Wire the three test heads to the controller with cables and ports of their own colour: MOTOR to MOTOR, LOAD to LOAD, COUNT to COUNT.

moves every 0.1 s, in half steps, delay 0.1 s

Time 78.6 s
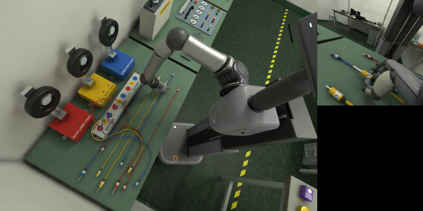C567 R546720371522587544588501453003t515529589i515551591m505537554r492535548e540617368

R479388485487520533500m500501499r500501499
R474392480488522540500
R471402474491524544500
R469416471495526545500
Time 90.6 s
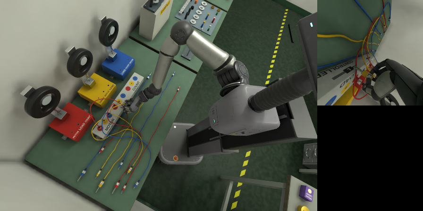C567 R485704325415550520482508402001t514531589i515551591m505538553r492536547e543614374

R477474447
R484454466
R490440489
R493438509
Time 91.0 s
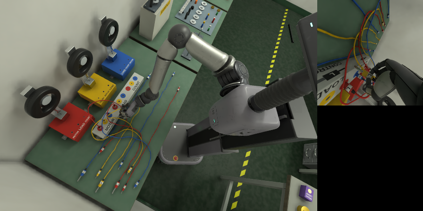C567 R481700318415550520482508402001t514531589i515551591m505538553r492536547e541612367

R491444530
R489452546e536472545
R487462557
R486472563
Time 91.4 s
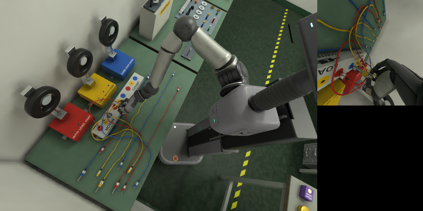C567 R480692322415550520482508402001t514531589i515551591m505538553r492536547e544606370

R486488565
R484500563
R487508555
R491510544
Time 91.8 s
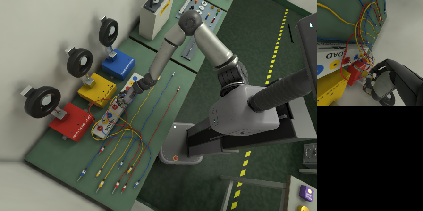C567 R477690332415550519482508402001t514531589i515551591m505538553r492536547e550605379

R494506527
hold
hold
hold
